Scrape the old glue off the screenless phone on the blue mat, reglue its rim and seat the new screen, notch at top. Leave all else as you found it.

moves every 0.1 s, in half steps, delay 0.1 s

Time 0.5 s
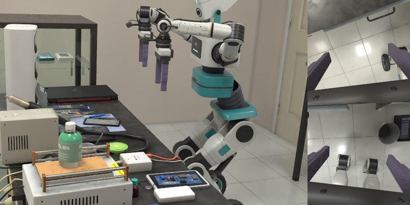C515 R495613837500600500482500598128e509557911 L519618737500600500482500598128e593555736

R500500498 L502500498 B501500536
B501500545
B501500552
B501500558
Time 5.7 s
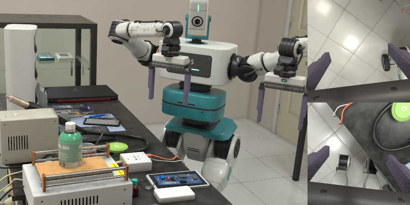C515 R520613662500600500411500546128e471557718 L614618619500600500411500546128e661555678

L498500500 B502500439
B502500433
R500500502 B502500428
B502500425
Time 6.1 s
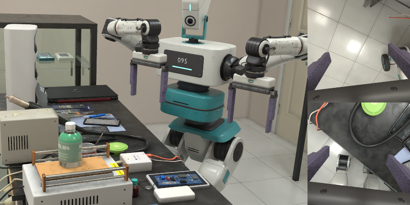C515 R502613670500600500421500561128e465557731 L587618612500600500421500561128e647555664

B502500423
B502500421
L498500500 B502499421
B502499422
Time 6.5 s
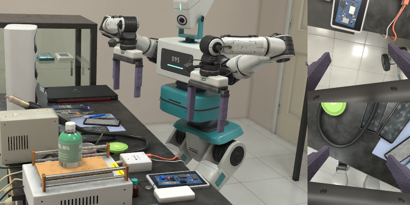C515 R479613689500600500440500580128e459557761 L545618610500600500440500580128e612555642

B502500425
B502500429
B502500434
L502500500 B502500439
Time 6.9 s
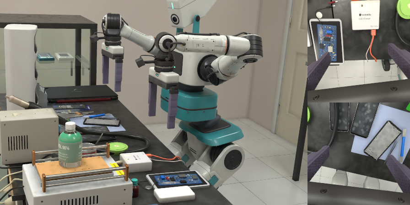C515 R465613706500600500457500590128e459557778 L514618615500600500457500590128e590555635

B502500446
B501500453
R500500498 B501500461
B501500470
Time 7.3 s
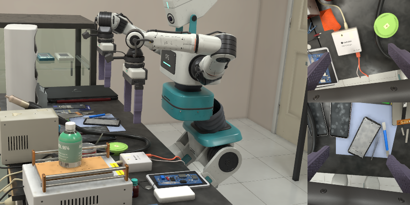C515 R456613723500600500473500596128e464557797 L489618625500600500473500596128e564555631

L502500498 B500500480
B500500490
L502500498
R500500498
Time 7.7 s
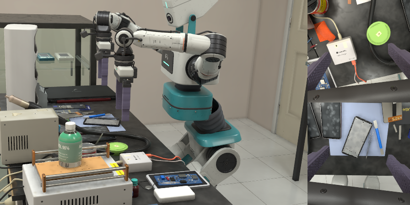C515 R455613727500600500477500597128e465557801 L484618628500600500477500597128e559555631

hold
hold
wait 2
L502500498
L507500495500496500500
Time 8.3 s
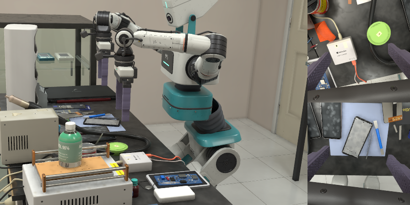C515 R455613727500600500477500597128e465557800 L484618628500600500477500597128e559555631

L511502492502494500500
L516502488502492500500e518504499
L520504487502490502500e523506497
L524504487502490502500e527510496
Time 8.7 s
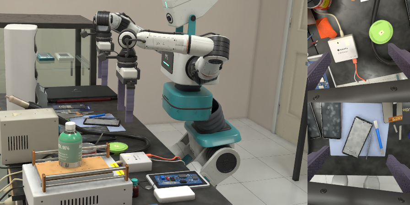C515 R455613727500600500477500597128e465557801 L487618626499600501472499596128e562556630

L526506486504488501500e527514496
L528510486506486501500e527518494
L530514488506486501500e531522494
L529518492506486501500e531526494
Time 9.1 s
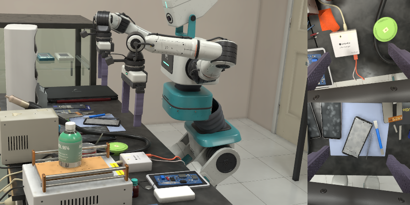C515 R455613727500600500477500597128e465557801 L494621622497600505462494592128e570561628

L527522496508484501500e529532492
L524526501510486501500e527534492
L521530507510488501500e527536494
L516530514512488502500e519542493
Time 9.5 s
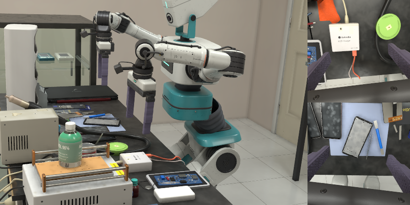C515 R455613727500600500477500597128e465557801 L499626622494599512452487587128e576569627

L511532522514490500500e513548492
L504534527512494500500e505552491
L497534534512496500500e501548492
L490532543512498500500e491550491
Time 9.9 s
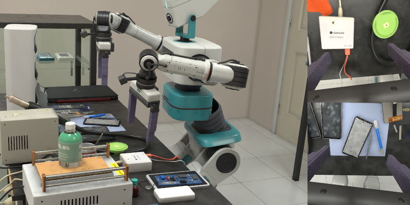C515 R455613727500600500477500597128e465557801 L500634629493597521447478582128e578580625

L483530548512502500500e481552489
L476524551510504499500
L474520557508506499500e469544491
L471514559506508501500e463538493
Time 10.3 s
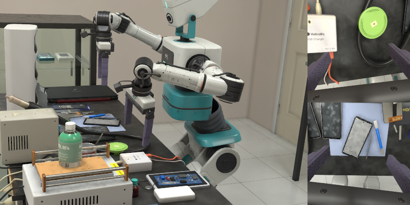C515 R455613727500600500477500597128e465557801 L495639640494596529449472582128e573591623

L469510560504510501500e458528494
L469504560502512498500e452518495
L470498556500512500500e450506497
L470494554496514499500e450506499
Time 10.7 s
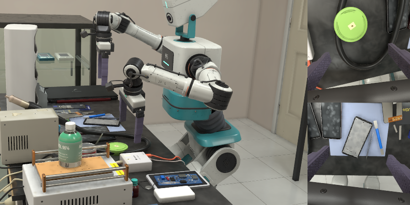C515 R455613727500600500477500597128e465557800 L489640653497595530456472585128e562595623

L474492551494514501500e449500501
L477492545492512501500e455492502
L480488540490512501500e453486503
L481486536488512500500e455480504
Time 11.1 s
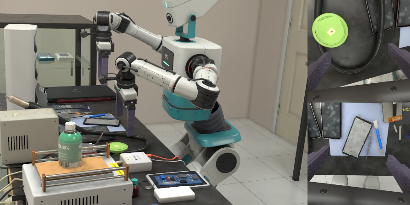C515 R455613727500600500477500597128e465557800 L483638663500597524465478591128e551594623

L484486530486510500500e459478504
L488486525486510500500e463476505
Re500496502 L489488519488508502500e469474508
L492488515488506502500e473476508
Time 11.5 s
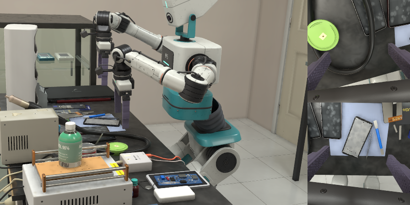C515 R455613727500600500477500597128e465556801 L480635669501599513472488595128e543589625

L494488513488506500500e477478507
L495488509488506500500e479478507
L495490505490504501500e485478506
L495492503492502501500e489480505
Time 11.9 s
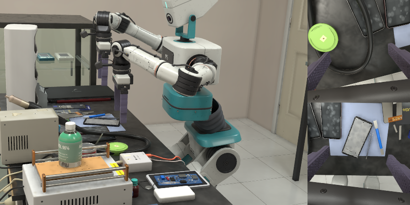C515 R455613727500600500477500597128e465557801 L479633671501600504476497597128e538584626

L498494502494502501500e493486503
L498496502496502501500
hold
hold
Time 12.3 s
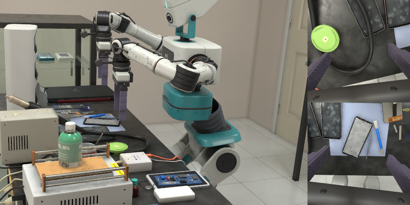C515 R455613727500600500477500597128e465557801 L479632672500600500477500597128e537582627

R499508508500498500460 L498498512504508501460
R500518516500496500460 L498498530510518503460
R497534532500490498460 L494500558517536509460
R495546546503486496460 L490500581525552512500
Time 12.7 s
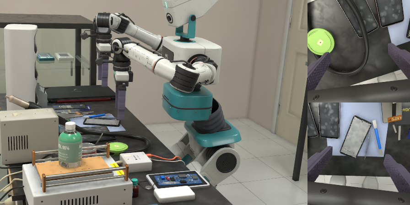C515 R455617731500600500473500596094e463559805 L478632679497600508492492599128e536582627

R494558554503482496460 L488504597530566518500
R494566558503480496460 L487508603535574525500e498518500
R496570556503476494460 L487512601536576531460
R497572552503474494500 L487516593535576539460
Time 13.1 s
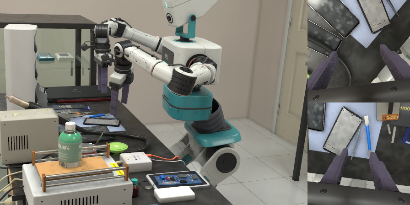C515 R454631743503600502458499591028e459567816 L475633701492594534547473584075e534587627

R498570544503472494500 L486524583534574545460
R497564532503470494500e493532521 L487528573533568551460
R499548518503476496500e497520510 L489532559531560553465
R501528508503484496500 L491530545525550550500
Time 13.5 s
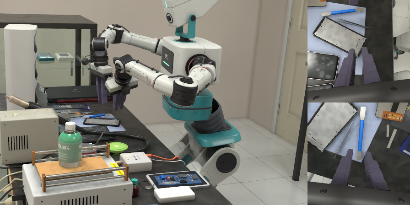C515 R453644750506600505442500581027e458573821 L473638716486580559587481546004e537594626

R499512504 L494524527517534537500
R500504502500498500500 L496514514509520522500
R500500500 L497506506505510511500
L499502504
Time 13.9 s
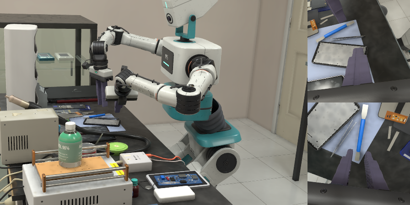C515 R453647751507600505437500578027e457575822 L472643721484569571597500522000e541602626

hold
L500502500500500500500
hold
hold
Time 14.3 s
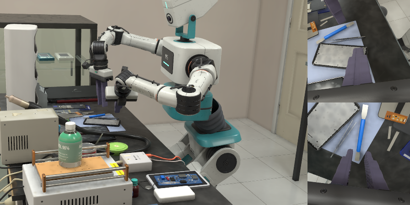C515 R453647751507600505437500578027e457575822 L472643721484568571598500522000e541602626

R500510500
R500520500
R498532500
R498540498
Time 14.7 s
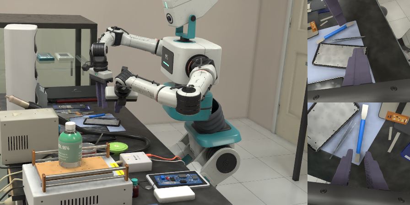C515 R453650751507600506437500578027e457576822 L472643721484568571598500522000e541602626

R500538498
R500530500
R500524500
R500518500
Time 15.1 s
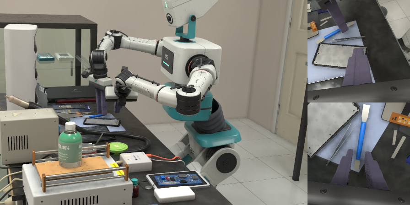C515 R453658751507600506437500578027e456581821 L472643721484569571598500522000e541602626

R500510500
hold
hold
R500500500500500500473
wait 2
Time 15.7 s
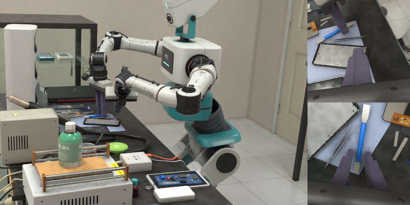C515 R453659751507600506437500578026e456582821 L472643721484569571598500522000e541602626

hold
hold
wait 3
R500488500 L500508500
R498476498 L502520500
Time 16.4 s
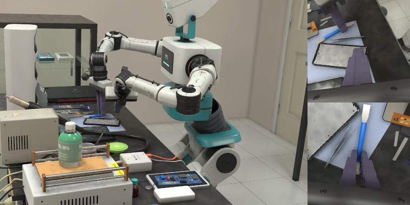C515 R453659751507600506437500578010e456582821 L472643721484569571598500522000e541602626

R489464490495508503500 L502536500
R479458479489520508500e505474509 L500546500e504506501
R463464460480534515500e504476513 L500540500e500506502
R449478448471548520500e502490512 L498528500
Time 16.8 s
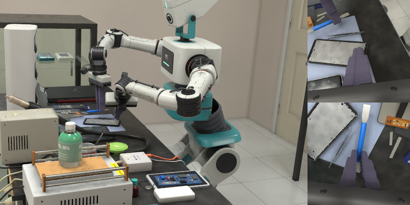C515 R449651747502600499446502584010e457577822 L472651722484568571598500522000e541604626

R443486443467554521500e502496514 L498524500
R443486445466556523500 L500522500
R449488446466556525500 L500518500
R453490447466556523500 L502518500
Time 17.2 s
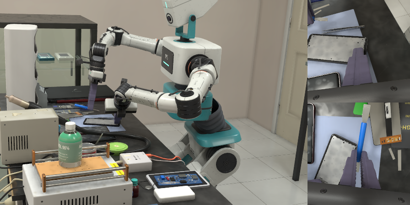C515 R437647735480596479483518597010e457576824 L472656722483568571598501522000e541606627

R457494449469552522500 L502518498
R462500452473546520500
R475512460480532513500
R488524468489518508500 L504518499
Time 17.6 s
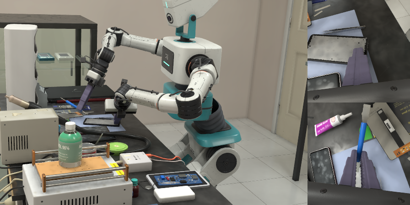C515 R429647724456585470514539591010e457579818 L471656722483567572597501522000e541606627

R495526479
R500522488
R501512494e501498494
R501506496
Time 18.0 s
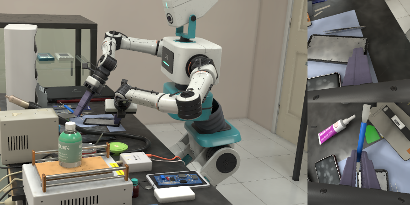C515 R428652720453583470517542589010e456581814 L471656722483567572597501522000e541606627

hold
hold
hold
R498504500
R498506500
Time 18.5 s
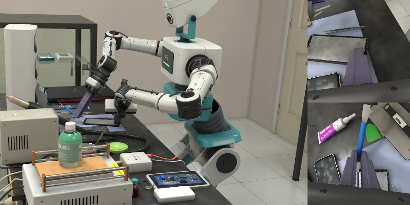C515 R428652720453583470517542589010e456581813 L471656722483567572597501522000e541606626

R498508500
R498508498
R500506498
R505504497
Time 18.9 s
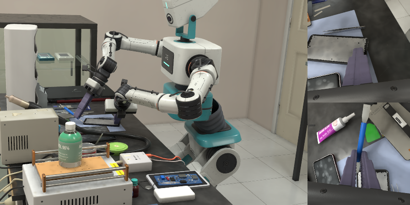C515 R428653720453583470517542589010e456582813 L471656722483567572597501522000e541606626

R513504496
R519504497
R523504497500500498500
R522504499
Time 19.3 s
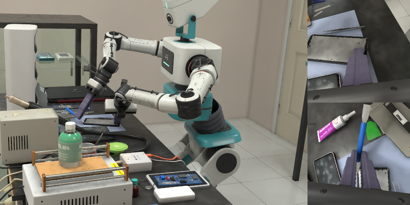C515 R430653719452583470517542589010e456582813 L471656722483567572597501522000e541606627

R527504498
R527504498
R525504497
R525504497
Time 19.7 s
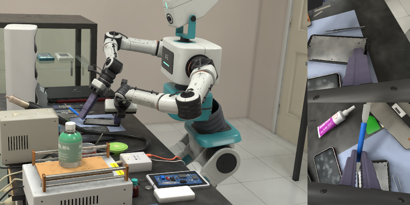C515 R434653719452582470518542589010e456581812 L471656722483567572597501522000e541606626

R527504498
R527504498
R525504497
R527504498e501494494
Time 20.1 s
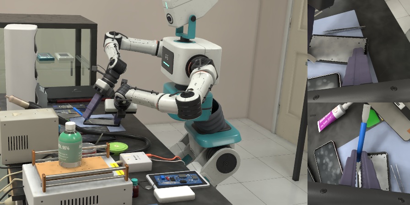C515 R439653719452582470518542589010e457581811 L471656722483567572597501522000e541606626

R527504498e501494494
R527506498e501496492
R525506497
R525504497
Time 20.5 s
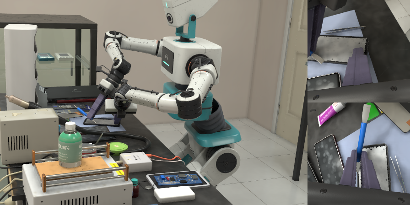C515 R443653719452582470518542589010e457580809 L471656722483567572597501522000e541606627

R527504498
R527504498
R525504497
R527506498
